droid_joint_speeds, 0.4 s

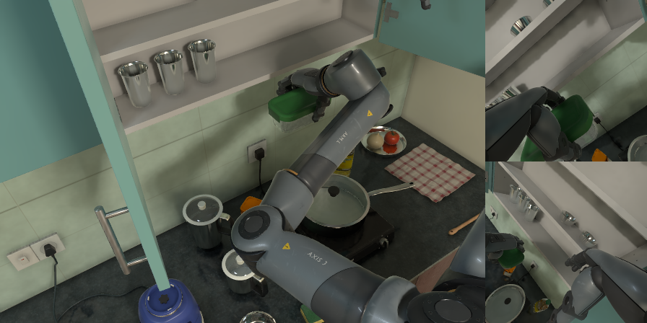R joints 53 121 -18 114 114 -78 28, 468 -380 728, 0 0 -100, 100 0 0, 96, tips 17 -13 122, 29 106 124, 6 107 125, -18 107 121. L joints 73 12 -60 97 24 -90 70, 561 -188 518, 23 -6 -97, -94 26 -24, 74, tips 17 -7 123, 29 -101 124, 6 -94 125, -17 -97 121. Torso joints 802. Camera 110 483 1093, 52 -52 -68, -74 -67 -6

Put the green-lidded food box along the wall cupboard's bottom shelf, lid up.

[0.00, 0.00, 0.00, 0.00, 0.00, 0.00, 0.00, 0.00, 0.000, 0.000, 0.000, 0.000, 0.000, 0.000, 0.000, 0.000, 0.000, 0.000, 0.000, 0.000, 0.23, 0.04, 0.12, -0.03, 0.04, 0.01, -0.05, 0.38, 0.000, 0.000, 0.000, 0.003, 0.002, 0.000, 0.000, 0.000, 0.000, 0.000, -0.003, -0.001, 0.001]
